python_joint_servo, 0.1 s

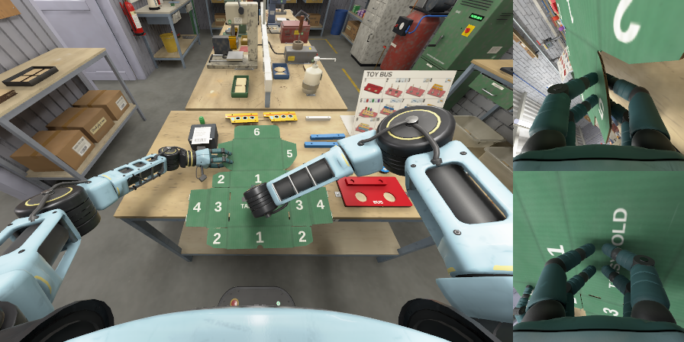R joints 95 11 -124 110 -130 66 115, 440 -9 885, 49 0 -87, -87 -1 -49, 8, tips 19 -12 131, 19 12 131, -19 12 131, -19 -12 131. L joints 59 39 -84 59 -20 45 52, 609 114 918, 31 -88 -34, 29 44 -85, 0, tips 19 7 129, 19 -7 130, -19 -6 130, -19 7 131. Torso joints 751. Base. Head 0 52. Camera 130 1 1444, 62 0 -79, 0 -100 0
right.servo_j([1.656, 0.188, -2.172, 1.922, -2.269, 1.157, 2.013])
right.gripper.move(0.008)
right.move_thumb(0.019, -0.012, 0.131)
right.move_index(0.019, 0.012, 0.131)
right.move_middle(-0.019, 0.012, 0.131)
right.move_ring(-0.019, -0.012, 0.131)
left.servo_j([1.034, 0.676, -1.463, 1.029, -0.344, 0.784, 0.899])
left.gripper.move(0.000)
left.move_thumb(0.019, 0.007, 0.129)
left.move_index(0.019, -0.007, 0.130)
left.move_middle(-0.019, -0.006, 0.130)
left.move_ring(-0.019, 0.007, 0.131)
torso.move(0.751)
base.move(0.000, 0.000, 0.000)
head.move(-0.002, 0.902)

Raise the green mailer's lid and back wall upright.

right.servo_j([1.621, 0.177, -2.191, 1.892, -2.305, 1.143, 2.025])
right.gripper.move(0.009)
right.move_index(0.019, 0.013, 0.131)
right.move_middle(-0.019, 0.013, 0.131)
left.servo_j([0.972, 0.697, -1.399, 1.072, -0.331, 0.745, 0.754])
left.move_thumb(0.019, -0.006, 0.123)
left.move_index(0.019, 0.016, 0.117)
left.move_middle(-0.019, 0.016, 0.116)
left.move_ring(-0.019, -0.017, 0.117)
head.move(-0.003, 0.902)
